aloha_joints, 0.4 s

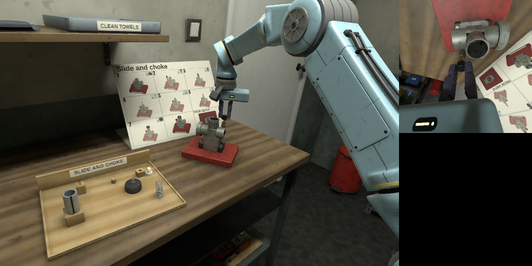R joints 20 45 2 67 -25 80 10, 658 -203 144, 0 -1 -100, 77 64 0, 15. Torso joints 510. Base. Camera 126 350 420, 69 -59 -42, -63 -77 6
[0.343, 0.789, 0.036, 1.161, -0.437, 1.405, 0.178, 0.21, 0.510, 0.000, 0.000, 0.000]

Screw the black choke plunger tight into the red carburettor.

[0.258, 0.802, -0.152, 1.143, -0.296, 1.417, 1.001, 0.00, 0.510, 0.000, 0.000, 0.000]
